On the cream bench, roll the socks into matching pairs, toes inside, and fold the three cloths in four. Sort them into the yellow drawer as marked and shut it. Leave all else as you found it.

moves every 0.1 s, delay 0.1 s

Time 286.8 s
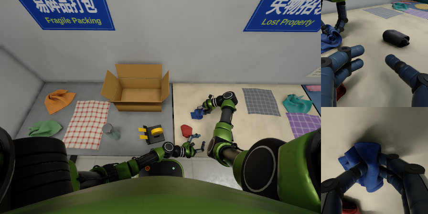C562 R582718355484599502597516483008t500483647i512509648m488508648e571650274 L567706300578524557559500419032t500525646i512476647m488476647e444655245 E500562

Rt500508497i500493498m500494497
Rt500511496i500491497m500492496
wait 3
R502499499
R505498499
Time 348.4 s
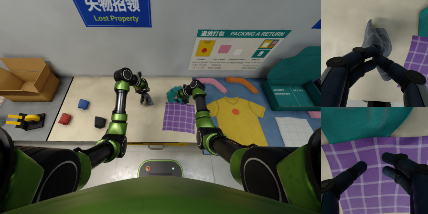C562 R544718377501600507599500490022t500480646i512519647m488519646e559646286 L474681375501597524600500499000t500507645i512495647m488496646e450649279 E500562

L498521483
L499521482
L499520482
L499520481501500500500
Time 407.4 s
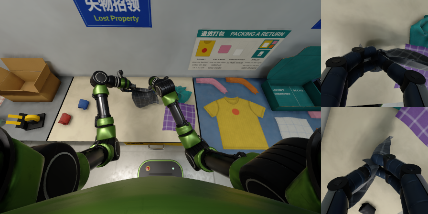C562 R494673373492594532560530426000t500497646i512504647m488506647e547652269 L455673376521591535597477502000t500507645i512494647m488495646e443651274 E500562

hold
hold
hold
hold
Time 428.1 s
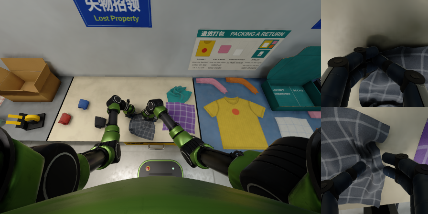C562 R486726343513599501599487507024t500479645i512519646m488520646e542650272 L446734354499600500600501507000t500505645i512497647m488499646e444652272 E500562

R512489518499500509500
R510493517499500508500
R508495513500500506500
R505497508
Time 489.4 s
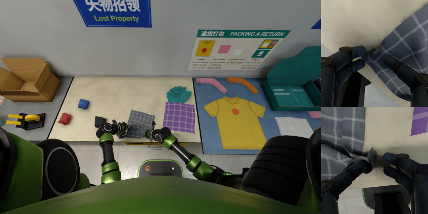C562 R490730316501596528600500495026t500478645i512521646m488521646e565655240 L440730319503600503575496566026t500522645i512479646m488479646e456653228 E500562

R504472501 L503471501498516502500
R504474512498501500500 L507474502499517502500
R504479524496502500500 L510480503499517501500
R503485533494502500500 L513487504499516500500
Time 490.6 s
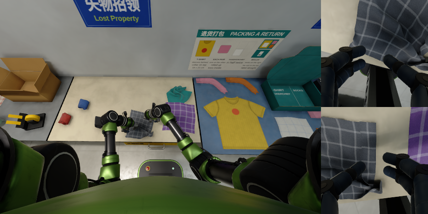C562 R488717341501599512599500490025t500478645i512521646m488521646e550654259 L452716321500600500598500517026t500522645i512479646m488480646e450654234 E500562

R477504529494502501500 L520502497500515499500
R475507525495502501500 L521504497501515499500
R474509520495502501500 L523506497502514499500
R476509513 L521506496503512500500
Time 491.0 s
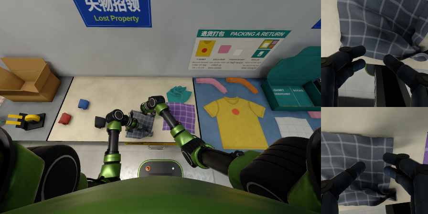C562 R480719351500600504599500487025t500478645i512521646m488521646e542650274 L459717320500600500600500499026t500522645i512479646m488480646e449655235 E500562

R481507508498501500500 L516505497503509500500
R488504502499500500500 L509503498
hold
R499500499 L502500499500501499500
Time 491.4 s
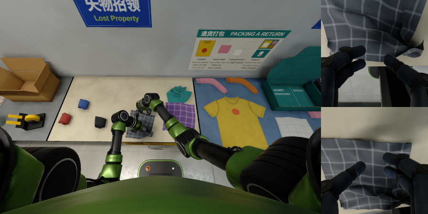C562 R473722355501600500599499486025t500478645i512521646m488521646e535645282 L465719320500600503599501487026t500522645i512479646m488480646e448655234 E500562

hold
hold
R501502499 L501503498t500498500i500502500m500501500
R501506499t500504498i500497499m500497499 L502507496499499500500t500495499i500503500m500503500
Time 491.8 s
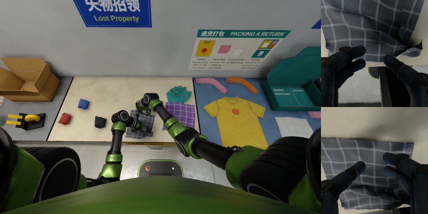C562 R472723355500600500599500486025t500478645i512521646m488521646e535645283 L466720320501600503599500486026t500522645i512479646m488480646e448655235 E500562

R501510499t500502500i500499500m500499500 L504512493t500499500i500502500m500501500
R501513499t500505498i500496499m500496499 L505515492498499501500t500495498i500504499m500505499
R501515499t500510497i500492498m500492498 L505518491498499501500t500501501i500500501m500500501
R501515499t500498501i500501501m500501501 L505519491498499501500
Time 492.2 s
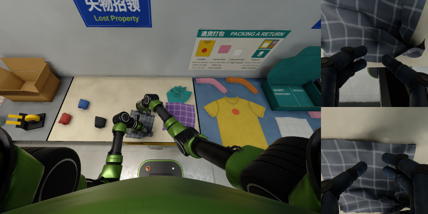C562 R472726355500600500599500486021t500481645i512519646m488519646e535644283 L467723318500600502599500487020t500519645i512481646m488482646e448654234 E500562

R501516499t500496502i500502501m500502501 L504520492m500498501
R501516499 L504520494m500499500
R501514499 L502518496
R500510499 L502513497
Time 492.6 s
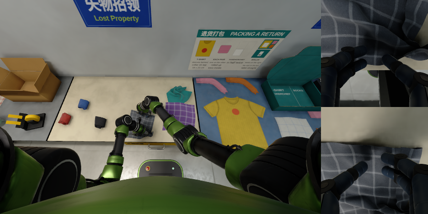C562 R472732355500600500599500486021t500480645i512518646m488518646e533643285 L468731316499600500599501488022t500520646i512481647m488481647e448654234 E500562

L501507499
R501502499 L501503499
hold
hold
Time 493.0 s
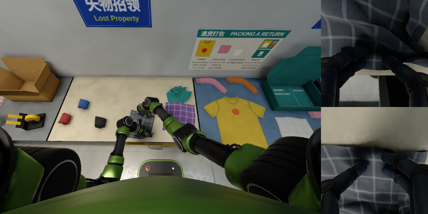C562 R472734355500600500599500486022t500480645i512519646m488519646e532642287 L468734315499600500599500488022t500520646i512481647m488481647e448655234 E500562

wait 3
L500500499
R501501499 L501501499
L501502499
hold
L500502499t500501500
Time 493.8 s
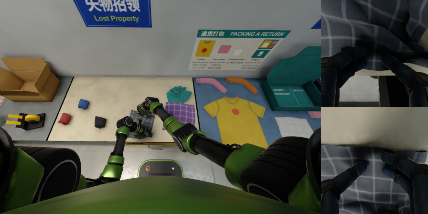C562 R472735356500600500599500486022t500480645i512519646m488519646e532642287 L468734315500600500599500488021t500520645i512481647m488481647e448655235 E500562

R501502499
hold
Rm500501500 Lt500501500
hold
Ri500501501 Li500499500
Lm500499500
Rt500503500i500497500m500497500 Lt500497501i500504500m500504500
R501501499t500504500i500496500m500496500 Lt500496500i500505500m500505500
Rt500504500i500496500 Lt500496500
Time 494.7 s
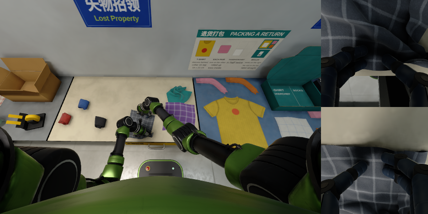C562 R472735356500600500599500486020t500481645i512518646m488518646e532642288 L468734316500600500599500488020t500519645i512482647m488482647e448655235 E500562

Rt500504500i500496500m500496500 Lt500495500i500505500m500505500
Rt500504500i500496500m500496500 Li500505500m500505500
Rt500504500i500496500m500496500 Lt500496500i500505500
Rt500504500i500496500m500496500 Lt500496500i500505500m500505500
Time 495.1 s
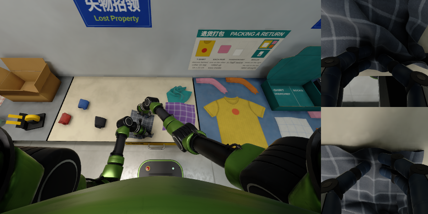C562 R472735356500600500599500486010t500486645i512513646m488513646e532642287 L468735316500600500599500488008t500514645i512488647m488488646e448655235 E500562

Rt500504501i500496501m500496501 Lt500496500i500505500m500505500
Ri500496501m500496501 Lt500496500i500505500
Rt500504500i500496500m500496500 Lt500496500i500505500m500505500
R501501498t500505500i500495500m500495500 Lt500496500i500505500m500505500
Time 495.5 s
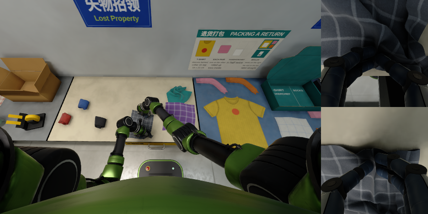C562 R472734356500600500599500486001t500490646i512508647m488509647e532642287 L468735316500600500599500488000t500509645i512493647m488493646e448655235 E500562

Rt500505500i500495500m500494500 Lt500496500i500505500m500505500
Rt500505500i500495500 Lt500501500i500503500m500506500
Rt500500499i500494499m500493499 Lt500493497i500507497m500506497
Rt500508496i500493497m500493497 Lt500480490i500516492m500515492
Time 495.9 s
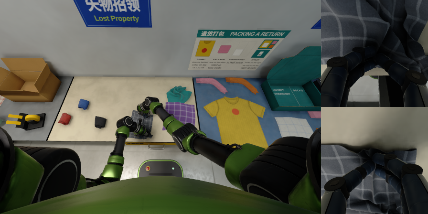C562 R472734356500600500599500486000t500492647i512506648m488507648e532642287 L468734316499600500599501488000t500510646i512495648m488496648e448655235 E500562

Rt500520489i500485492m500484492 L501502499t500470482i500523487m500522487
R500501499t500531482i500478487m500477487 Lt500469480i500525486m500524486
Rt500532479i500476485m500475485 Lm500522487
Lt500471481
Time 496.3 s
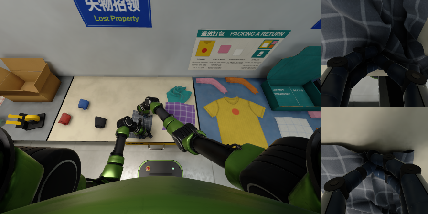C562 R472734355500600500599500486000t500494645i512503646m488504647e532642287 L468734315500600500599500488000t500507645i512496647m488501645e447655235 E500562

R501501499i500477486
Rt500530480 Li500524486
L500502499m500516490
Rm500476486
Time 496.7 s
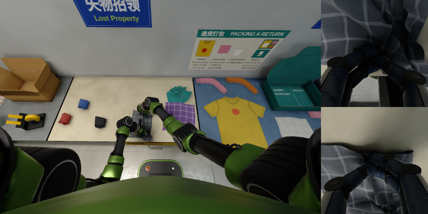C562 R472735355500600500599500486000t500494645i512503646m488504647e532642287 L468735315500600500599500488000t500506644i512496646m488503644e448655235 E500562

hold
hold
R501502499
hold
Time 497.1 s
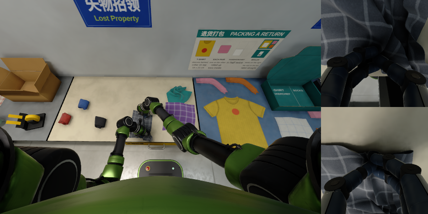C562 R472735356500600500599500486000t500494645i512503646m488504647e532642287 L468735316500600500599500488000t500506644i512496646m488503644e448655235 E500562

R501501499
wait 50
L501501498
R501497500 L501497499
R501492501 L501492499500499499500
R501484503501499500500 L501485500501499499500
R500478504502499500500 L501479501502499499500
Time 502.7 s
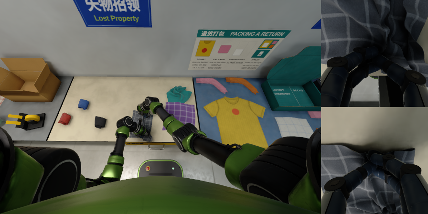C562 R473734355500600500599500486000t500494645i512503646m488504647e533642287 L468734315500600500599500488000t500506644i512497646m488503644e448655234 E500562

R501475505502498500500 L501476501502499500500
R500475505 L500476501502499500500
R501476506501499500500 L500476502502499500500
R501476507502499500500 L499476503503500500500
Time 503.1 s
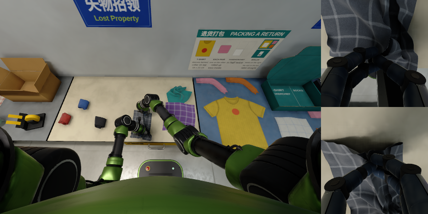C562 R473726358500600502599500488000t500494645i512503646m488504647e534644285 L468726316501600502599500489000t500505644i512497646m488503644e448654232 E500562

R501476508 L499476504503500500500
R501476509502501500500 L498476504503501500500
R501476509502502500500 L498477506503502499500
R501477510502503499500 L497477506504503499500
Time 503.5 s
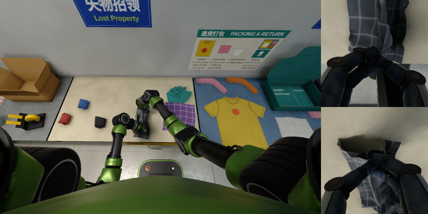C562 R473718360500600504599500489000t500494645i512503646m488504647e535644284 L468718318501600506599500489000t500505644i512497646m488503644e448654230 E500562

R501477511503503499500 L496478508504503499500
R501478512503503499500 L495478508504503500500
R501478512503503500500 L495479509503503500500
R501479513502503500500 L495480510504503500500
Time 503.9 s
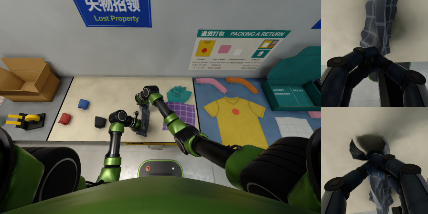C562 R473710365501600507599500485000t500494645i512503646m488504647e535644285 L466710321502599510599499486000t500505644i512497646m488503644e448654231 E500562

R500481515503503500500 L494482512504504500500
R500484517503504499500 L493484514504504500500
R499489519503505500500 L492488517503504500500
R498492519503505500500 L491492519503505500500
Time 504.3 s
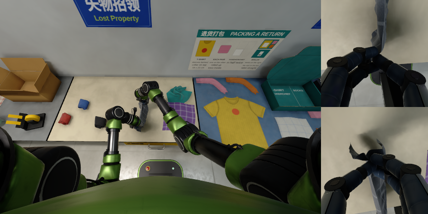C562 R473703370502599510598500481000t500494645i512503646m488504647e534642287 L464704325503599515598500481000t500505644i512497646m488503644e449654234 E500562

R498496519503505500500 L490496521502505500500
R497497520503505500500 L490499521502505500500
R498499519502505500500 L489500521502505500500
R498500520503505500500 L489500521502505500500
